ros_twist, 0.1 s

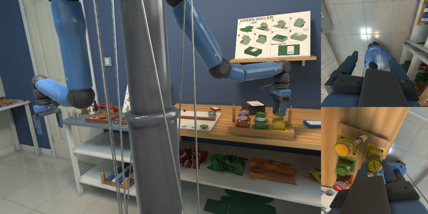R -9 -707 926, 0 -1 -100, -96 29 0, 46. L 345 375 946, 0 0 -100, 52 -86 0, 94. Base. Camera -803 215 1284, 91 -33 -26, -36 -93 -7

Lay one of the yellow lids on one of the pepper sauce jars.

right_twist: {linear: {x: -0.011, y: -0.009, z: -0.002}, angular: {x: 0.02, y: -0.01, z: 0.05}}
right_gripper: {position: 0.042}
left_twist: {linear: {x: 0.000, y: 0.000, z: 0.000}, angular: {x: 0.00, y: 0.00, z: 0.00}}
left_gripper: {position: 0.094}
cmd_vel: {linear: {x: 0.000, y: 0.000}, angular: {z: 0.00}}
